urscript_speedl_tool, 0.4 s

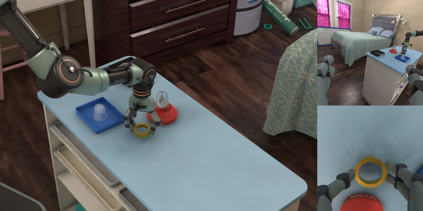R -46 1170 1367, 0 100 0, -94 0 34, 50, tips 0 -34 145, 12 34 146, -12 33 146. L -744 977 1931, 99 7 -13, -12 -9 -99, 126, tips 0 75 145, 12 -74 147, -12 -74 147. Base. Camera 1201, 0 62 79, 100 -1 0

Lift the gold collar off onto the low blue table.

speedl(in_tool([0.001, 0.002, 0.029, -0.01, 0.00, 0.09]), a=5) # right
rq_move(143) # right
set_thumb([0.000, -0.056, 0.013]) # right
set_index([0.000, 0.050, 0.008]) # right
set_middle([0.000, 0.043, 0.007]) # right
speedl(in_tool([0.000, 0.000, 0.000, 0.00, 0.00, 0.00]), a=5) # left
rq_move(0) # left
set_thumb([0.000, 0.000, 0.000]) # left
set_index([0.000, 0.000, 0.000]) # left
set_middle([0.000, 0.000, 0.000]) # left
set_base([0.000, 0.000, 0.000])
